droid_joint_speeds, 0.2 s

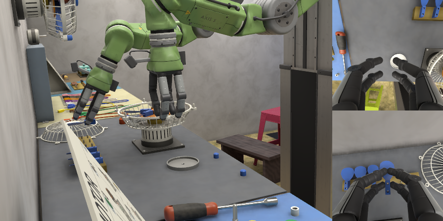R joints -21 14 30 49 145 77 -83, 665 -26 112, 50 -3 -86, -8 -100 -1, 0, tips 18 -7 146, 18 7 145, -18 12 146, -18 -12 146. L joints 7 -12 60 59 129 135 -147, 495 249 159, 0 0 -100, 1 -100 0, 21, tips 19 19 146, 18 -19 146, -18 -18 147, -18 19 146. Torso joints 844. Base. Camera 753 1069 355, -29 -93 -22, -95 31 -7

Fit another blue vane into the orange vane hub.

[-0.18, -0.30, 0.46, 0.32, -0.68, 0.88, 0.32, 1.00, 0.000, 0.009, 0.001, 0.000, 0.000, 0.000, 0.000, 0.000, 0.000, 0.000, 0.000, 0.000, 0.00, 0.01, -0.01, -0.01, 0.00, 0.00, 0.00, 0.83, 0.000, 0.000, 0.000, 0.000, 0.000, 0.000, 0.000, 0.000, 0.000, 0.000, 0.000, 0.000, 0.000, 0.000, 0.000, 0.00]
